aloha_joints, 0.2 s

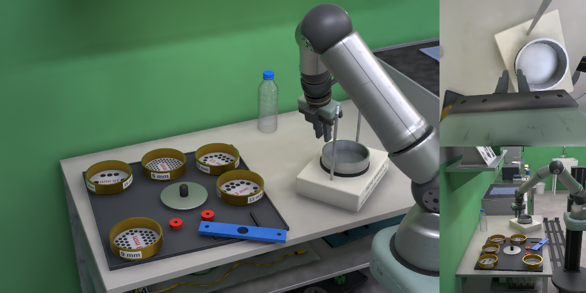R joints 49 41 -50 109 27 38 47, 15 -508 857, -24 -10 -97, -39 92 0, 18. Torso joints 466. Camera 820 860 1761, -30 -81 -51, -93 36 -2
[0.856, 0.719, -0.866, 1.910, 0.473, 0.662, 0.820, 0.16, 0.466]

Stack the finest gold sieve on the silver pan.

[0.791, 0.741, -0.859, 1.850, 0.456, 0.696, 0.856, 0.16, 0.466]
